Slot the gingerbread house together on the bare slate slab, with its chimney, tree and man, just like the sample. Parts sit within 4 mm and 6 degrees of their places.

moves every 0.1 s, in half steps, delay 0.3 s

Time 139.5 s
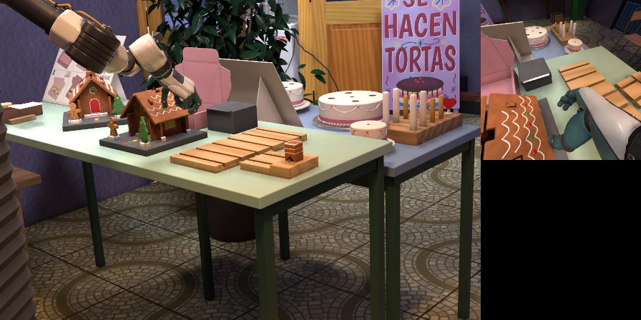C515 R448594746477584549597523507058t515510625i524583625m506583625r490540566l478539559e413535643

B488487493
B484482491
B480478488
B477475486
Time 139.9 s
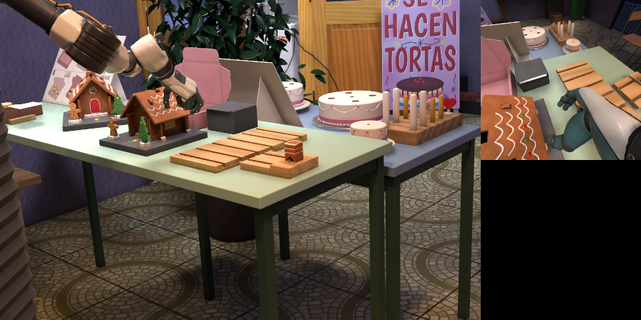C515 R450595743478584549597522506058t515510625i524583625m506583625r490540566l478539559e414536641

B474473486
B472471485
B472470484
B472470483
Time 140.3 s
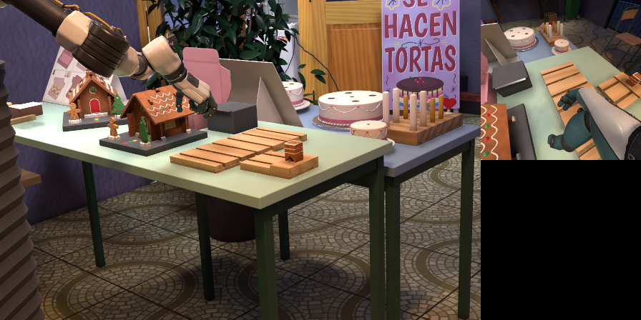C515 R463595725480584550597523502058t515510625i524583625m506583625r490540566l478539559e423535623

B473471484
B474473485
B476475487
B480478489
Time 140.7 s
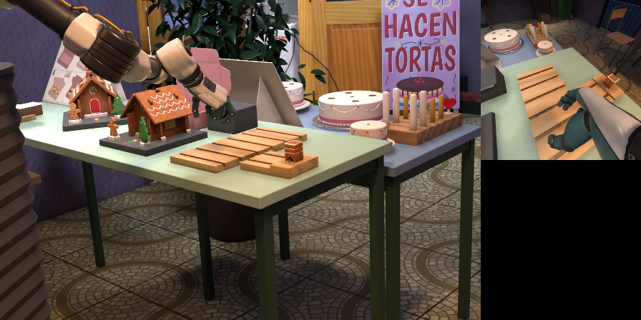C515 R475595705482584551597523498058t515510625i524583625m506583625r490540566l478539559e429536608

B483481490
B487485492
B491491495
B496496498
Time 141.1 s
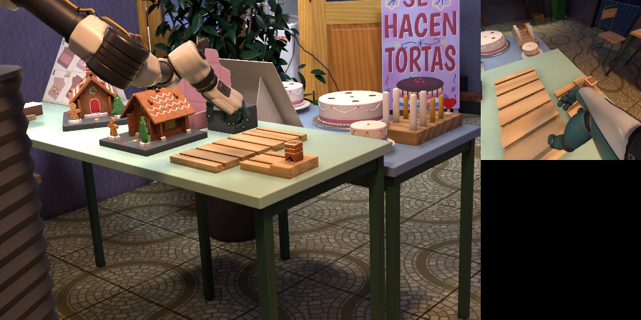C515 R484594687484584552597522494058t515510625i524583625m506583625r490540566l478539559e435535592

hold
hold
hold
hold
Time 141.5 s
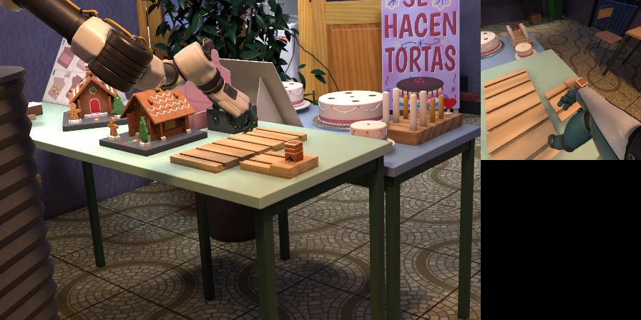C515 R487594681484584552597523493058t515510625i524583625m506583625r490540566l478539559e438536585

hold
hold
hold
hold
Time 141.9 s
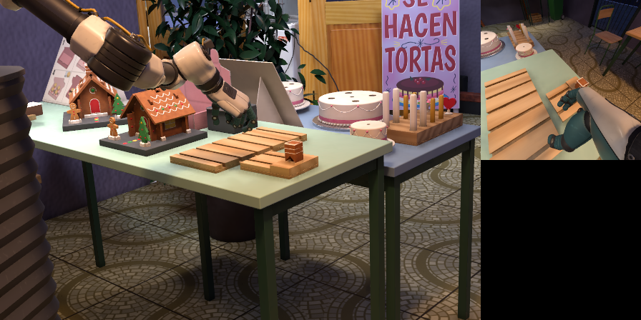C515 R487594682484584552597523493058t515510625i524583625m506583625r490540566l478539559e438536585

R516498496494488494500
R536500491488474488500
R548502489486466486500
R546502489486466484500
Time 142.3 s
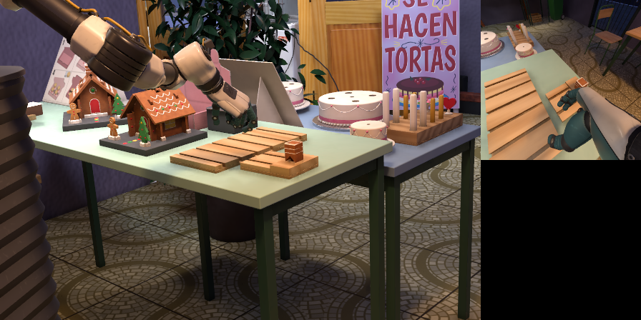C515 R487594682484584551597522493058t515510625i524583625m506583625r490540566l478539559e438535585

R544502489486468484500
R542502489484468484500
R544500489484468484500
R544502489484466484500
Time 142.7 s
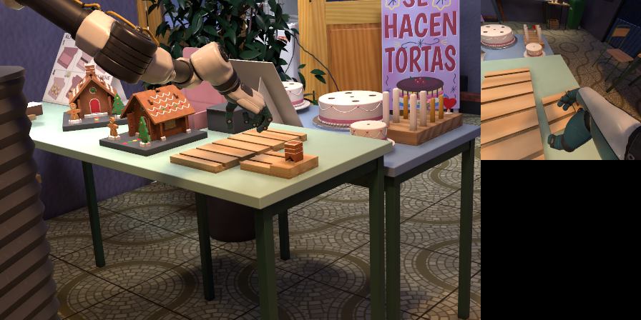C515 R497596679483590539598512515058t515510625i524583625m506583625r490540566l478539559e441533586

R544502489486466486500
R542502489486466486500
R542502487484468484500
R542502487484468484500
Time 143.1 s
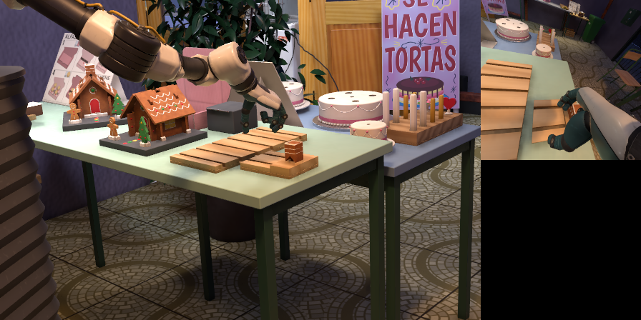C515 R506597676485596525593505536058t515510625i524583625m506583625r490540566l478539559e442533590

R542502487484468484500
R542502489486466484500
R540502489486466484500
R536502489486470486500
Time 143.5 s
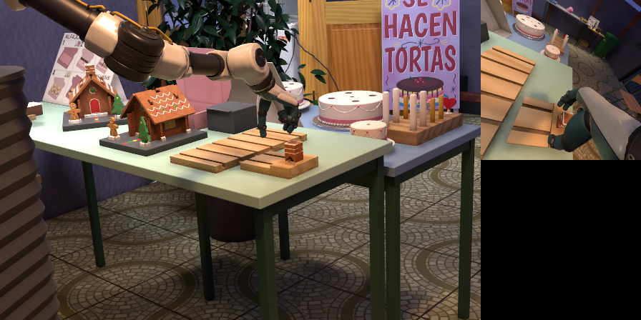C515 R516598673491599512583501556058t515510625i524583625m506583625r490540566l478539559e443534596

R522500492490480490500
hold
hold
hold
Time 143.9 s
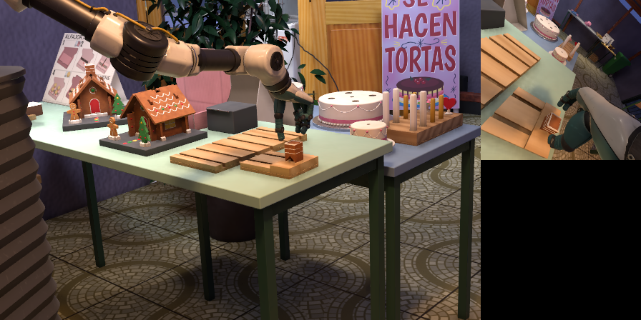C515 R525600670499600502568500573058t515510625i524583625m506583625r490540566l478539559e444534605

hold
hold
R496494498
hold
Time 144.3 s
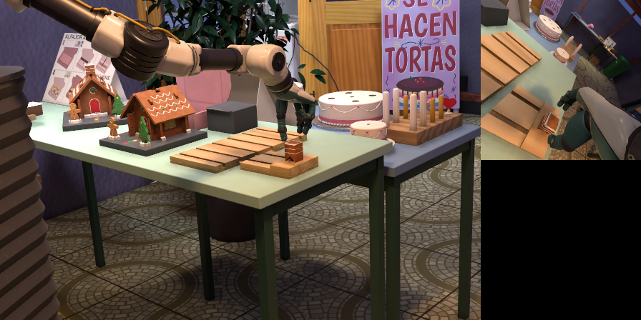C515 R525600670500600501567499574058t515510625i524583625m506583625r490540566l478539559e444535607

hold
hold
R498520500500500498500t500505500i500495500m500495500
R498542502
R496544502t500505500i500495500m500495500
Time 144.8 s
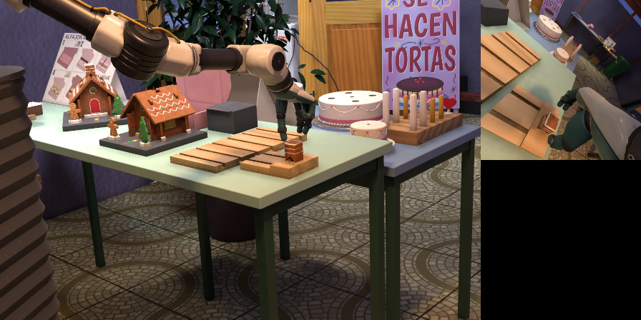C515 R525600670500600501567499574058t515510625i524583625m506583625r490540566l478539559e444534606

R496528502t500504500i500495500m500495500
Rt500504500i500495500m500495500
R494502500t500504500i500495500m500495500
Rt500504500i500495500m500495500
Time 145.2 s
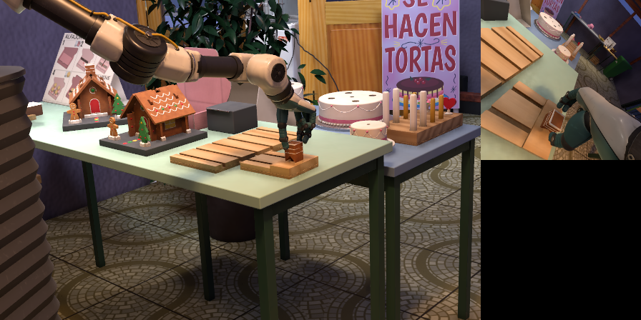C515 R526606670500600501567499574049t515514625i524579625m506579625r490540566l478539559e443537611

Rt500504500i500495500m500495500
Rt500505500i500494500m500495500
Rt500505500i500494500m500495500
Rt500501500i500497500m500495500
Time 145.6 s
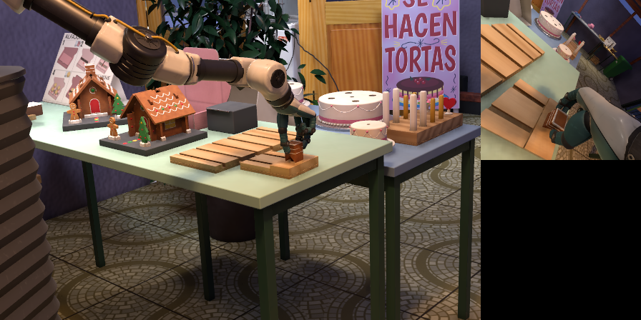C515 R526609670501600501567499574038t515519625i524572626m506572625r490540566l478539559e442538613

Rt500507499i500497499m500498499r500501499
Rt501516496i499494498m500495497r500500498l501501498
Rt502524493i499491497m500492496r500500497
Ri498490497m500491497r500500497l501500497
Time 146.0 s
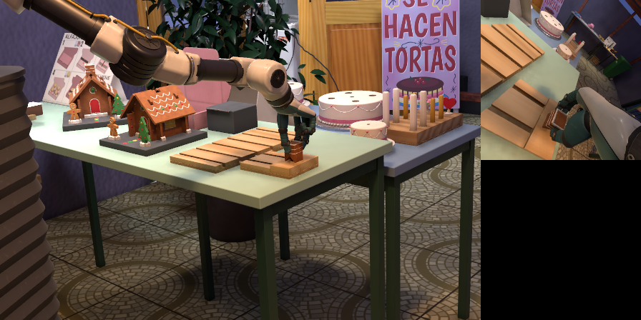C515 R526608670501600501567499574031t515521625i524567626m506567626r490540566l478539559e442538613

R496494500i498488497m499489497r500500497l500500498
Rt502521494m499489496r500500497l500500498
Rr500500497l500500498
Rl502498499
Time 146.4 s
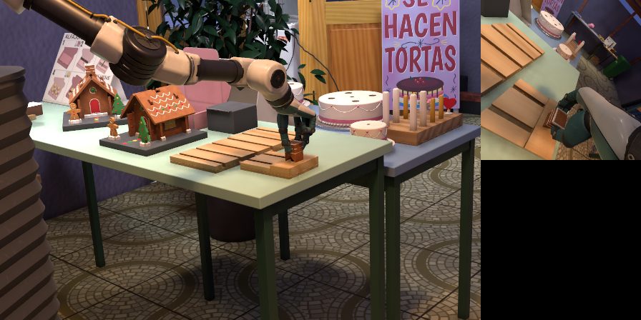C515 R526609670501600501567499574028t515524624i524568625m507568625r490540563l479540556e442538613

hold
Rl501499500
hold
hold
hold
